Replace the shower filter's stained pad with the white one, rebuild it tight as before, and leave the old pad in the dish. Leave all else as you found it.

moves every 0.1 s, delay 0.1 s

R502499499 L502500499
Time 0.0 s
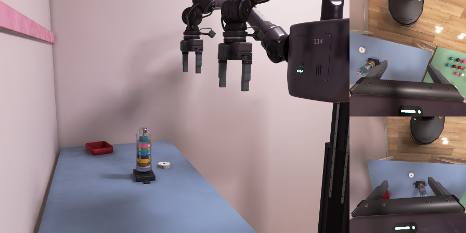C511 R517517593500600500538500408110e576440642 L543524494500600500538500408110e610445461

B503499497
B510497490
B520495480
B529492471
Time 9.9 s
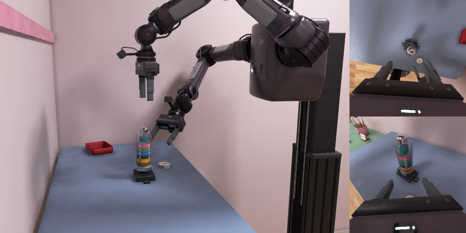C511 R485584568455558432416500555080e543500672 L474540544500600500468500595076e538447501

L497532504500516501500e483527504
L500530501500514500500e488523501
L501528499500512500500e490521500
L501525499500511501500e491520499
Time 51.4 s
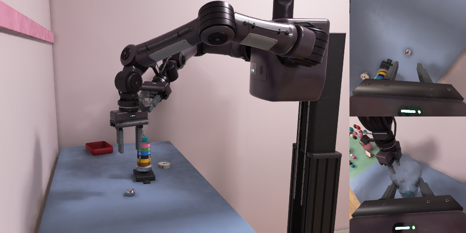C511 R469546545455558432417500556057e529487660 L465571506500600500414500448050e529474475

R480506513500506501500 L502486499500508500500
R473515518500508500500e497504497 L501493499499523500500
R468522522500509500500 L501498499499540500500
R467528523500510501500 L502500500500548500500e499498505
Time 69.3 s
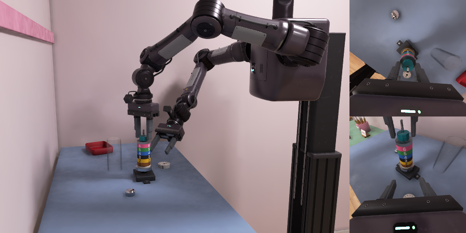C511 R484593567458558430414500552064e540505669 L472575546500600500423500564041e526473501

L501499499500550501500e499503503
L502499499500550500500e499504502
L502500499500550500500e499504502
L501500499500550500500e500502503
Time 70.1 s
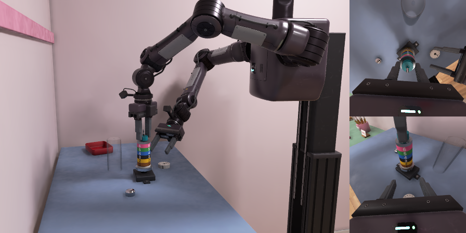C511 R484593567458557430414500552064e540505669 L472575546500600500563500578041e526473501

L501499499500550500500e500501504
L501500499500550500500e500501504
L502499499500547500500e499504502
L502499499500529500500
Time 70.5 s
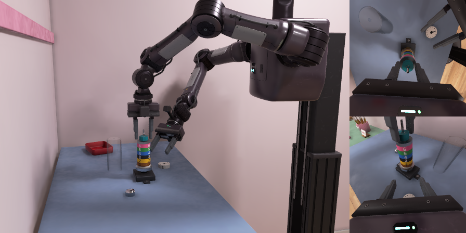C511 R484593567458558430414500552064e540505669 L472575546500600500599500513041e526472501

hold
hold
L502500499500500500460
hold
hold
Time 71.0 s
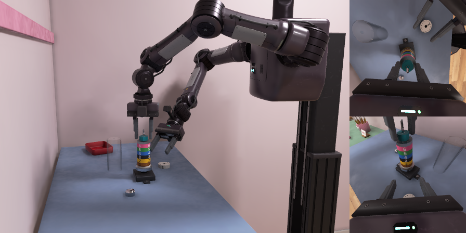C511 R484593567458558430414500552064e540505669 L472575546500600500600500496041e526473501

L501499499
hold
hold
L502499499500496500500
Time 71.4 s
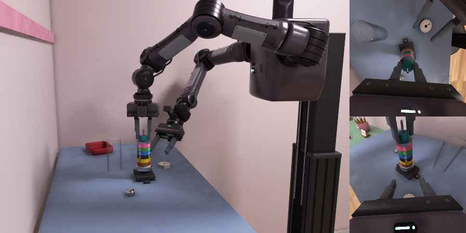C511 R484593567458558430414500552064e540505669 L472575546500600500600500496031e526473501

L502499499500478500500
L502499499500459500500
L502499499500451500500
L502499499500450500500
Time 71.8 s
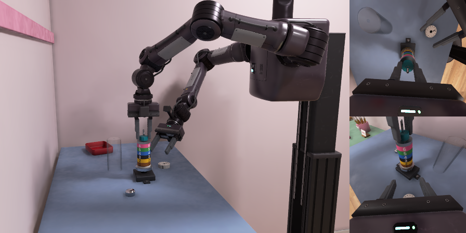C511 R484593567458558430414500552064e540505669 L472575546500600500596500528031e525475500

L502499499500450500500
L502499499501451500500
L502499499501451500500
L502499499500450500500e499507502
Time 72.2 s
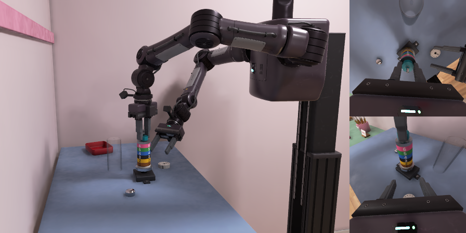C511 R484593567458558430414500552064e540505669 L472575546500600500541500591031e524483497

L502499499500450500500e500500504
L502499499501450500500e500499503
L502499500500450500500e500501503
L502499500500450500500e500502503
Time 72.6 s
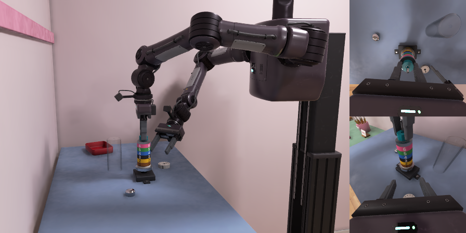C511 R484593567458557430414500552064e540505669 L472575546500600500474500597031e524482497

L502499500501449500500e499505503
L502499500501450500500e500501502
L502499500501450500500e500499503
L502498500500450500500e500502501
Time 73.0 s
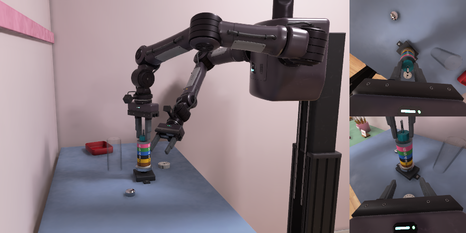C511 R484593567458558430414500552064e540505669 L472575546500600500410500543031e524482497

L502498500501450500500e500501501
L502498500501450500500e500500503
L502497500500449500500e500501502
L502497500500449500500e500500503
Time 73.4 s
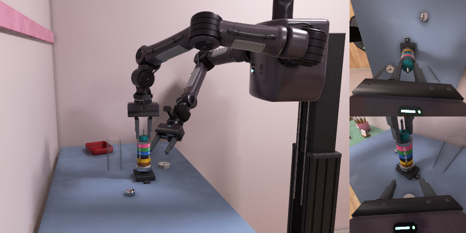C511 R484593567458558430414500552064e540505669 L472575546500600500405500467031e524482497

L502497500500450500500
L502496500500450500500e500501502
L502496500501450500500e500497504
L502496500500450500500e500501503
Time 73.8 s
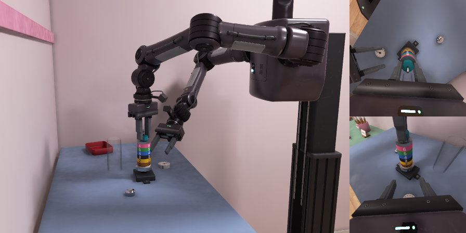C511 R484593567458558430414500552064e540505669 L472575546500600500447500415031e524483497

L501496500500450500500e499509501
L501496500501453500500e499510499
L501496499501471500500e499507502
L502496499500490500500
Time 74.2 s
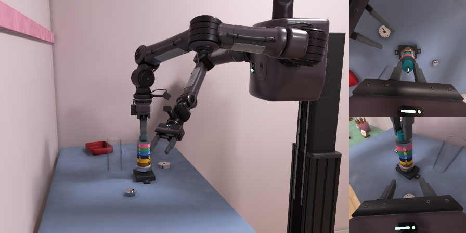C511 R484593567458558430414500552064e540505669 L472575546500600500519500402031e523485496

hold
hold
L502496499500500500510
L502496499500500500509
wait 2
